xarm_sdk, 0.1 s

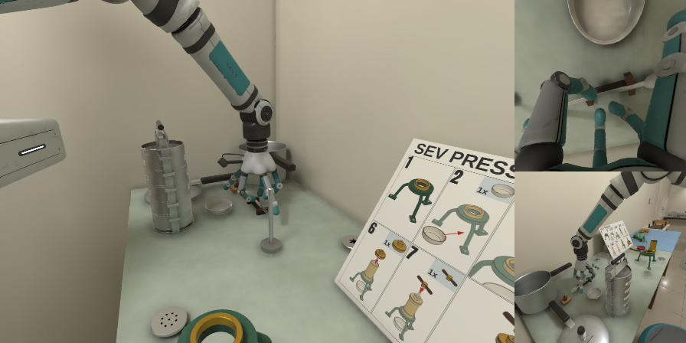R 533 433 36, 0 0 -100, 79 61 0, 26, tips 0 -21 132, 113 -37 129, 12 17 132, -13 17 133, -113 -37 129. Base. Camera 505 -295 373, 3 94 -33, 100 -4 -2
arm.set_servo_cartesian([532.7, 432.5, 35.9, -179.9, 0.0, 127.5])
arm.set_gripper_position(139)
arm.move_thumb(0.0, -20.8, 132.5)
arm.move_index(113.1, -37.1, 128.7)
arm.move_middle(12.1, 17.1, 132.3)
arm.move_ring(-12.6, 16.6, 132.8)
arm.move_little(-113.3, -36.9, 128.5)
base.move(0.0, 0.0, 0.0)

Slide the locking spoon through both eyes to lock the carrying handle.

arm.set_servo_cartesian([532.7, 433.0, 33.3, -180.0, 0.0, 127.5])
arm.set_gripper_position(138)
arm.move_thumb(0.0, -20.7, 132.5)
arm.move_index(112.0, -36.6, 128.9)
arm.move_middle(11.7, 16.9, 132.9)
arm.move_ring(-12.7, 16.6, 132.9)
arm.move_little(-112.3, -36.7, 128.7)
base.move(0.0, 0.1, 0.0)
